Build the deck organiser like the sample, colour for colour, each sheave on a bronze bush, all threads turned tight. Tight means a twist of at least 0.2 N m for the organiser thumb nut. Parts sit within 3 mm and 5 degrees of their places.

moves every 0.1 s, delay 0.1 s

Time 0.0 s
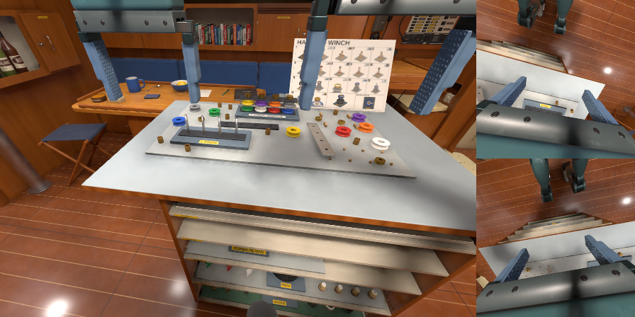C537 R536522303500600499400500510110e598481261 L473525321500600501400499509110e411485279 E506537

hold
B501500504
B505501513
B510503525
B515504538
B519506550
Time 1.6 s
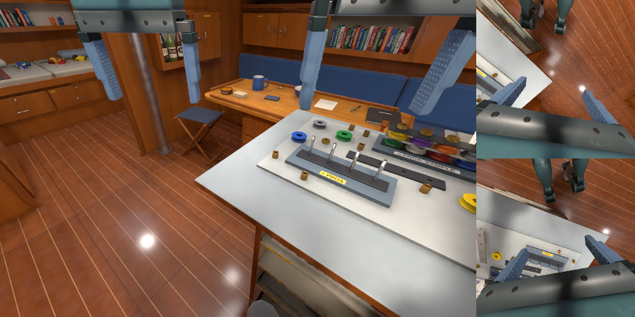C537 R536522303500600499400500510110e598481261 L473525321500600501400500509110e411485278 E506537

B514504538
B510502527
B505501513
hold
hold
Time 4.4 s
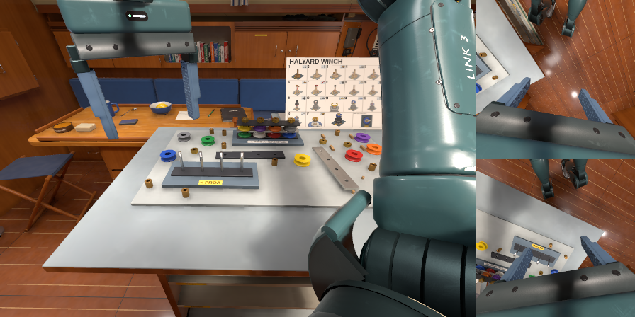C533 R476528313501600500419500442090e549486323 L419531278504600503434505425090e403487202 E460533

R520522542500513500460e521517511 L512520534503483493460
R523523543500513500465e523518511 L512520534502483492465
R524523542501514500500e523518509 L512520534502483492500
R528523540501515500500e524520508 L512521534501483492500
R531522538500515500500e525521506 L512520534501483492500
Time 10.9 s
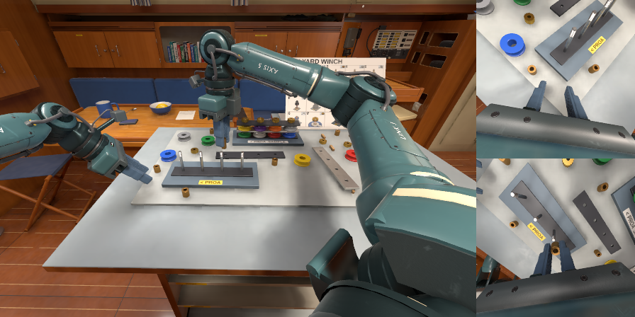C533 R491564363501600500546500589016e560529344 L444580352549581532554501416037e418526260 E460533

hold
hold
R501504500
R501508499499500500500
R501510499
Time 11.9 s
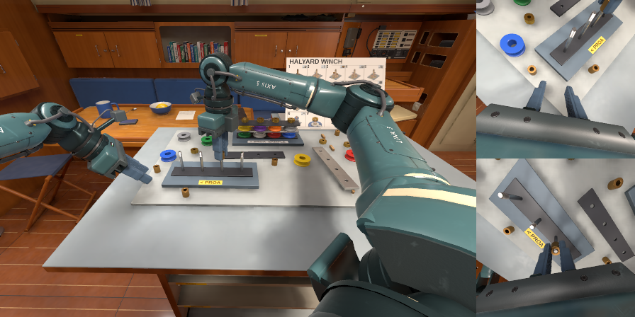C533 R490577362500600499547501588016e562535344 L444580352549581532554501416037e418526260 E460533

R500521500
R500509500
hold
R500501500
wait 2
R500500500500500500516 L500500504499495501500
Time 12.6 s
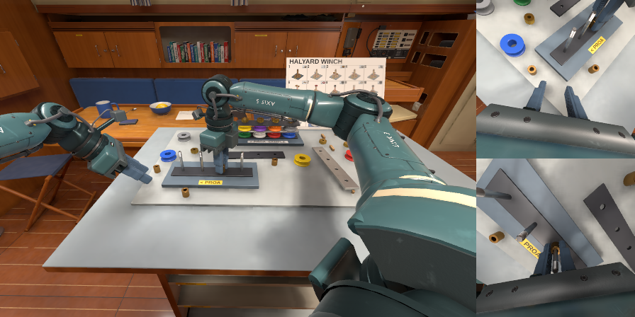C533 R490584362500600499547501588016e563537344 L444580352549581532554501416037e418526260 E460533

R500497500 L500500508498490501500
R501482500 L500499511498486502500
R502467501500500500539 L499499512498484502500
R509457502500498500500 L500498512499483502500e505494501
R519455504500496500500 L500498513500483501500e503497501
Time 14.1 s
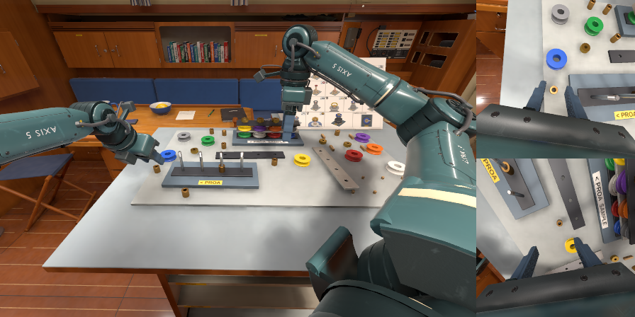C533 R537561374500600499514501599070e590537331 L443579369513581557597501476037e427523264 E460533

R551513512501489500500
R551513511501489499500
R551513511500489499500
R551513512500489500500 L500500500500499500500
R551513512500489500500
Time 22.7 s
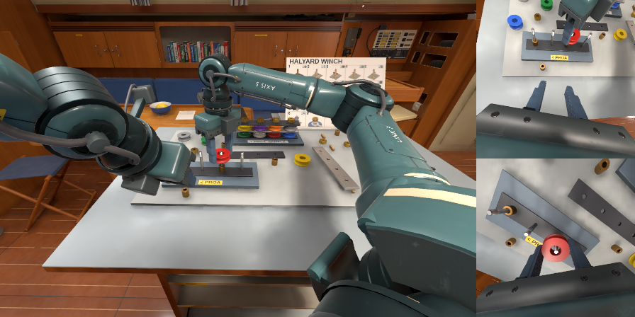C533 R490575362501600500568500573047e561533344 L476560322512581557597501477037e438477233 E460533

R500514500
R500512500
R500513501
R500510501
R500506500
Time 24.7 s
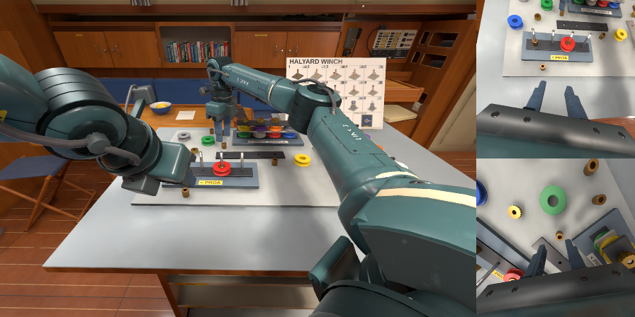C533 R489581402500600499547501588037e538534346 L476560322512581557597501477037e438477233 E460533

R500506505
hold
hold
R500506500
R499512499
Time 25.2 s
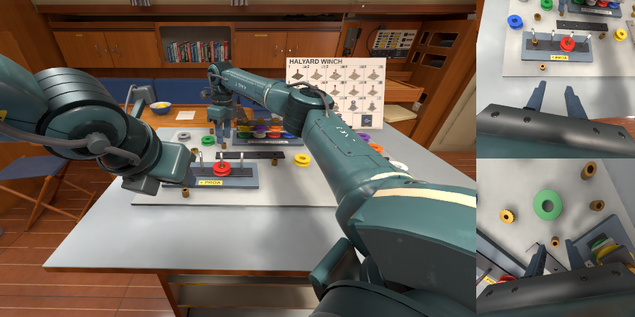C533 R489583403501600499547500588037e537535346 L476560322512581557597501477037e438477233 E460533

R499515500
R500513500500500500462
R500509500
R500505500
hold
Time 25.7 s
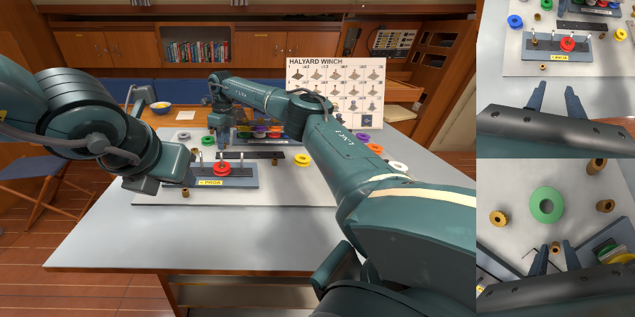C533 R489589403501600499547500588020e537538346 L476560322512581557597501477037e438477233 E460533

hold
hold
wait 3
R499487497
R498474491500501500500
R494469480501504500500
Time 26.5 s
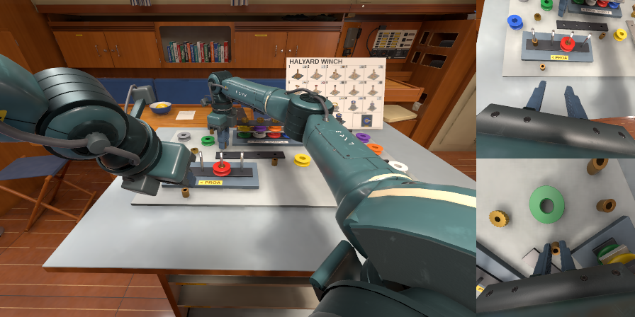C533 R488585402500600499547500588017e539535346 L476560322512581557597501477037e438477233 E460533

R490472469500506500500
R488476463499507500500e516488498
R487479459499508500500e514489498
R487482458499508500500e511491498
R486483458499508500500
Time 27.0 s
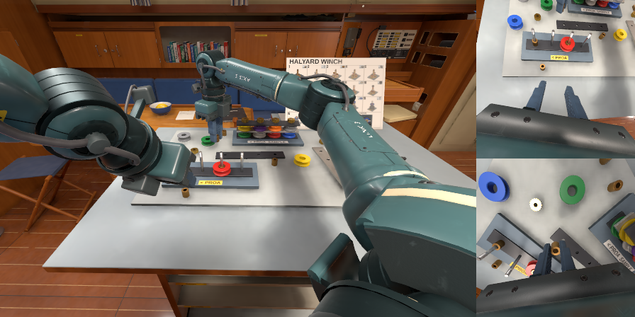C533 R484573386501600500556499583017e546531346 L476560322513581557597501477037e438477233 E460533

R487483459499508500500
R487485461499507500500
R490491469499506500500
R493498477500504500500
R496501489
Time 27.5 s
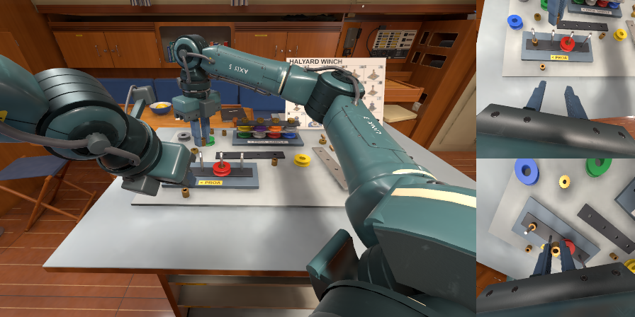C533 R477565365501600500567500574017e547527345 L476560322512581557597501477037e438477233 E460533

hold
R500500500
hold
R500501500
R500503500
R500506500
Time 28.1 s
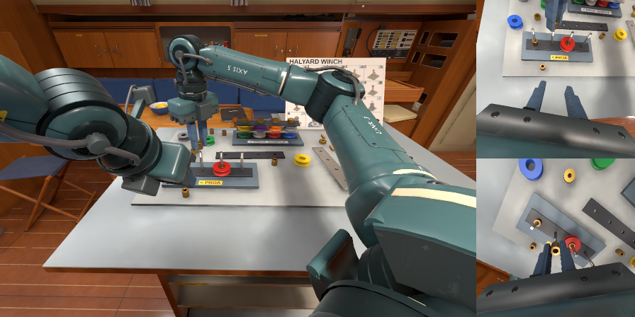C533 R476565362501600500568500574017e547528345 L476560322512581557597501477037e438477233 E460533

R500508500
R500511500
R500520500
R500529500
R500534500
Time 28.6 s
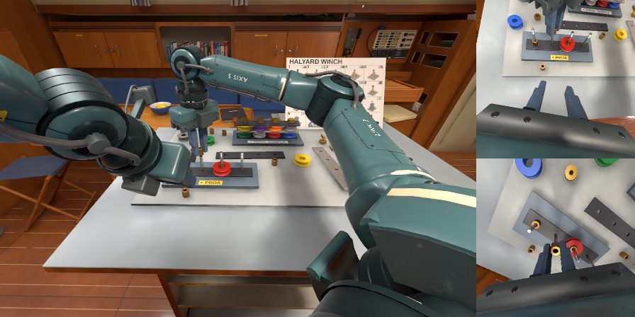C533 R476573362501600500568500574017e548531346 L476560322512581557597501477037e438477233 E460533

R500531500
R500520500
R500509500
hold
hold
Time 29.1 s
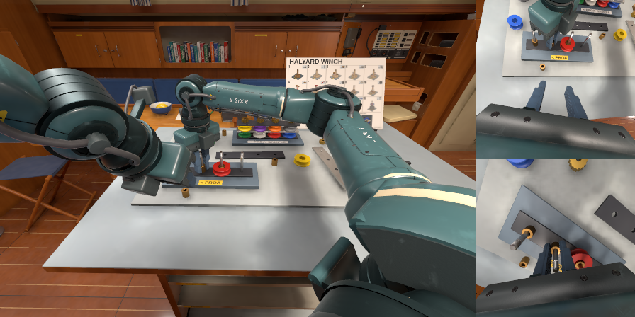C533 R476584362501600500568500574016e549535346 L476560322512581557597501477037e438477233 E460533

R500500500500500500515
R500496500
R500482501
R500467503500501500540
R499457510501502501538
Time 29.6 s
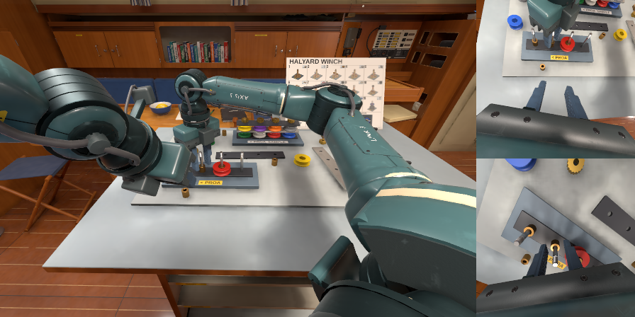C533 R476579363500600500568500573036e549534346 L476560322512581557597501477037e438477233 E460533

R499457520502503502500
R498468535504505503500
R497482547506507504500e486489499
R497497554507508504500e486495499
R497508554507508505500e485502501
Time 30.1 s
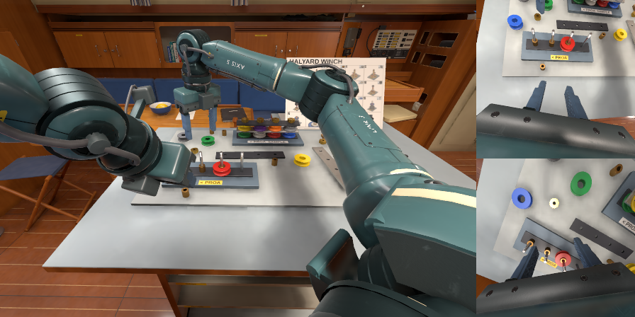C533 R475563383495600508575499566069e543526345 L476560322512581557597501477037e438477233 E460533

R497515554507508505500
R497519553507508505500
R497526549507507505500
R497532543506506504500
R498533529504504503500
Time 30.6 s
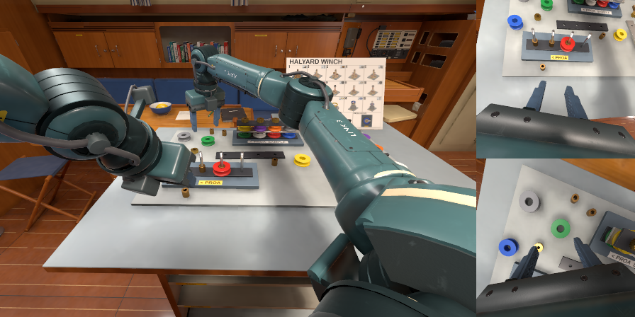C533 R473574409488597519584499555069e531532345 L476560322512581557597501477037e438477233 E460533

R499528515
R500517506
R500506502501500500500
R499501500
hold
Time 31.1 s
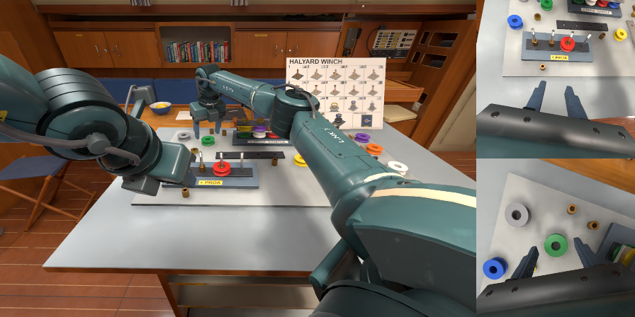C533 R473582413487597521584500554069e530535345 L476560322512581557597501477037e438477233 E460533

R500502500
R500506499
R500511499501501501500
R500514500
R500514500500500500460
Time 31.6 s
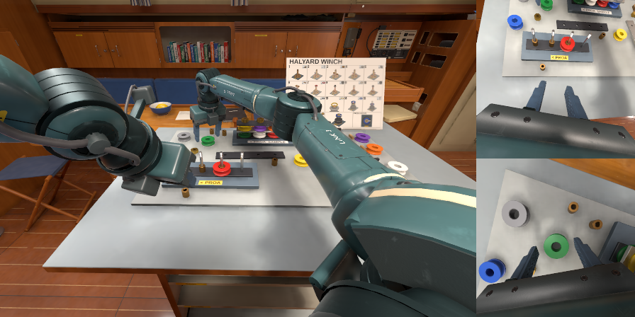C533 R473585413487597522585500553069e531537345 L476560322512581557597501477037e438477233 E460533

R500510500500499500460
R500505500500500500460
R500501500500500500460
R499501500500500500490
R499500500500500500490
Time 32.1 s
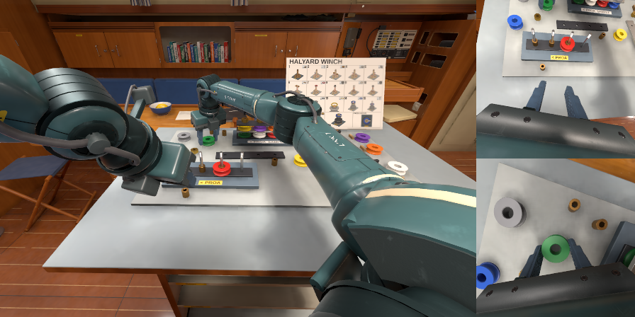C533 R473589413487597522585499553048e532539346 L476560322512581557597501477037e438477233 E460533

R500500500500500500490
hold
R500501500
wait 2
R498487492500499500500
R496474482500497500500
R493469469500495500500
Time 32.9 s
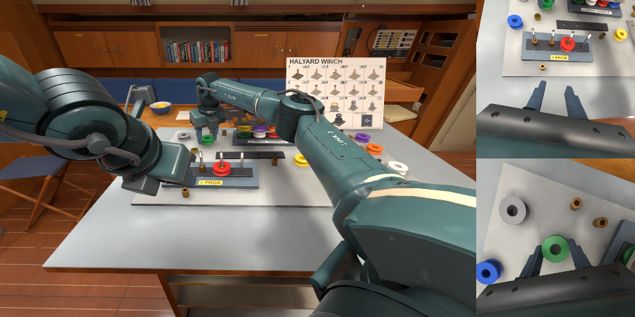C533 R472584409486597522583499555048e535536346 L476560322512581557597501477037e438477233 E460533

R491473459499494500500
R490476453499493500500
R489476452499493500500
R489476451499493500500
R489477451499493500500
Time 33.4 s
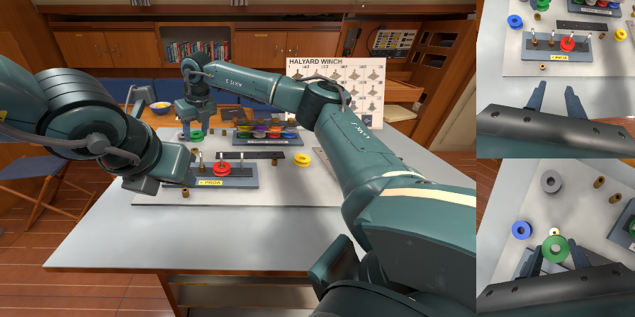C533 R467571387484597520577500564048e543532346 L476560322513581557597501477037e438477233 E460533

R489478452499493500500e502487498
R488481453499492500500
R491495463499494500500
R494507475499496500500
R497509489
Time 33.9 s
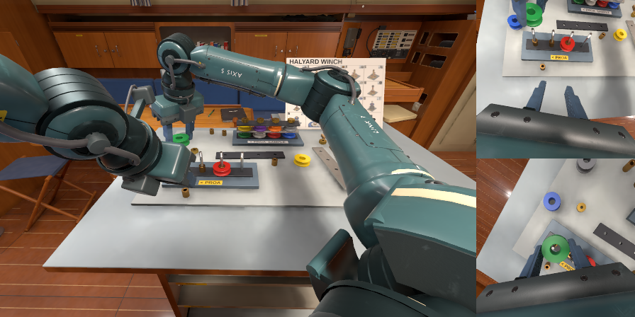C533 R462564365482597517569500573048e545527345 L476560322513581557597501477037e438477233 E460533

hold
hold
R500500500
R500502500
R500511500
R501521500
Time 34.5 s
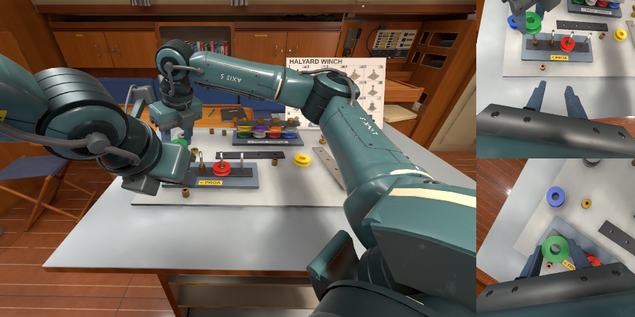C533 R462567363481597517568500574048e546529346 L476560322512581557597501477037e438477233 E460533

R501528501
R500529501
R500523500
R500514500
R500512500
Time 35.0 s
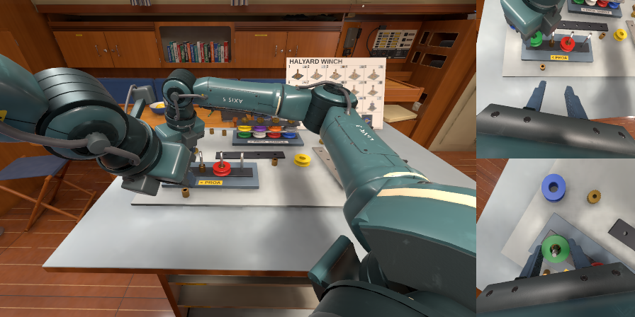C533 R462580363481597517568500574048e547534346 L476560322512581557597501477037e438477233 E460533

R500513500
R500511500
R500506500
hold
hold
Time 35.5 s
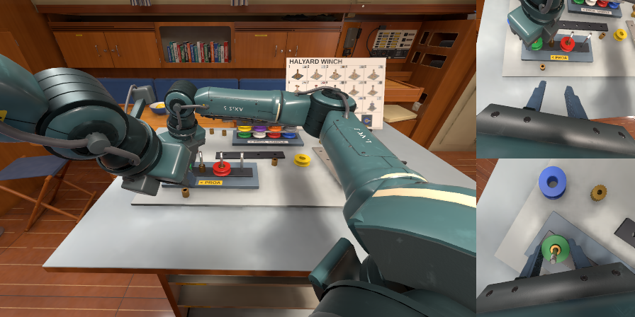C533 R462584363481597517568500574048e547536346 L476560322512581557597501477037e438477233 E460533

R500500500500500499514
R500497500
R500484500500500500500
R500469500
R500460503500501500500
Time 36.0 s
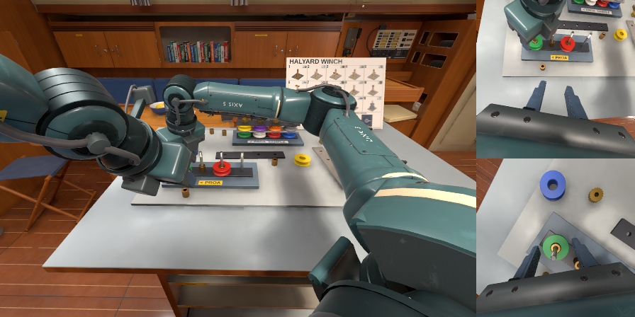C533 R462577363482597517568500573062e547533346 L476560322512581557597501477037e438477233 E460533

R501458509501502501500e497480497
R505473525503506501500
R508491542506509502475
R509505550507511502500
R509510550507511503500
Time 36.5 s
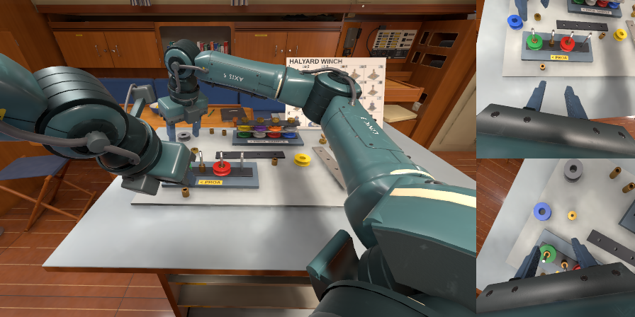C533 R465566379482595526576497564052e546528345 L476560322512581557597501477037e438477233 E460533

R509512550507511503500
R510512551507511503500
R509512550507510504500
R508511550508510505500
R508512550508510505500
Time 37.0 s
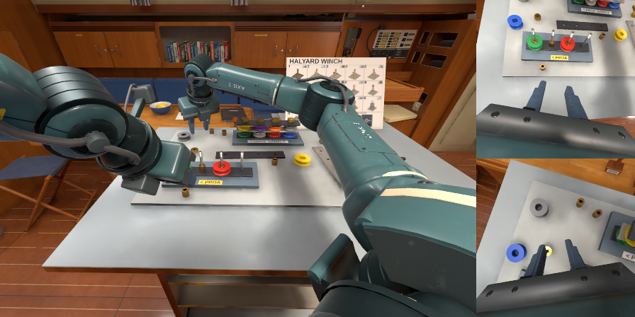C533 R469573406482589541588496548037e544533346 L476560322512581557597501477037e438477233 E460533

R509512550508510505500
R509511549507510505500
R508511547507510505500
R505512536506507504500
R503512524504504503500
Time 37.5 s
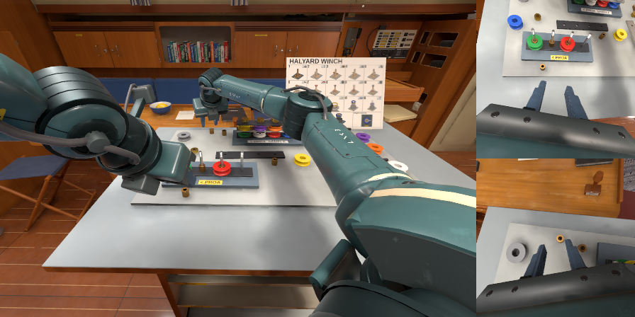C533 R473578429483583553595498532037e537537346 L476560322512581557597501477037e438477233 E460533

R502507513503503502500
hold
R500500500
hold
R499501500
R499506499
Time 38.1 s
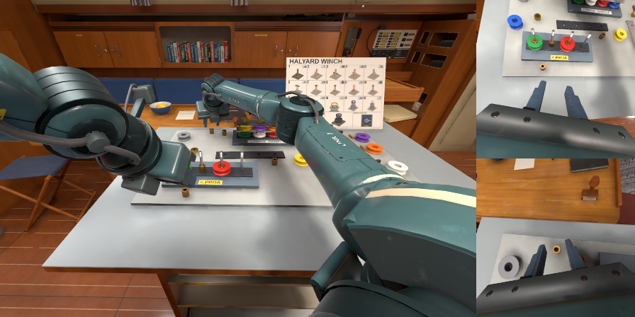C533 R474581434483581557596500529037e533539346 L476560322512581557597501477037e438477233 E460533

R499511499
R499514500
R499513500499499500463
R500509500
R500504500
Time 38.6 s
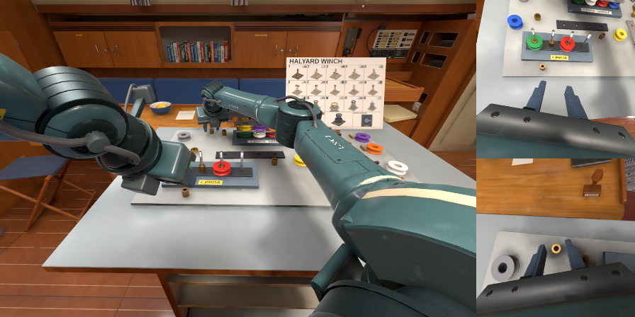C533 R474587433483581556595500530031e533542346 L476560322512581557597501477037e438477233 E460533

R500502500
hold
hold
hold
hold
R503489492500499500500
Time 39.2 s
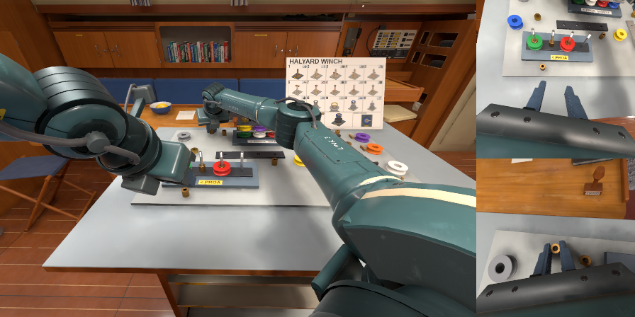C533 R474587433483581556595500530016e533542346 L476560322512581557597501477037e438477233 E460533

R507478482500497500500
R513475469499493500500
R517481458498491500500e554488497
R520484453499490500500
R520486452499490499500
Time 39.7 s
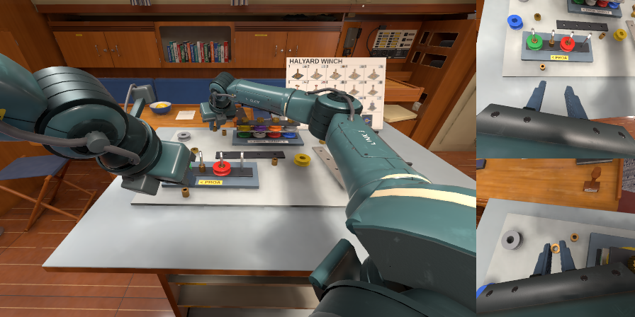C533 R481577416476581553591500542016e557536345 L476560322513581557597501477037e438477233 E460533

R520486451499490499500
R520487452499489500500
R520486452499489500500
R520486452499489500500
R519486452499490500500
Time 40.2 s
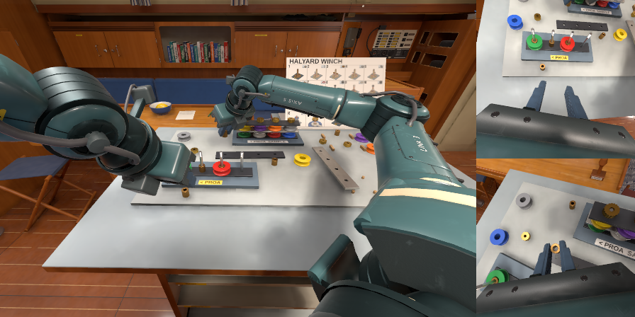C533 R491570393468582547582500557016e576537339 L476560322513581557597501477037e438477233 E460533

R519486452500490500500
R519487453500490500500
R518488455500490501500
R515493463500492501500
R511499473500494500500
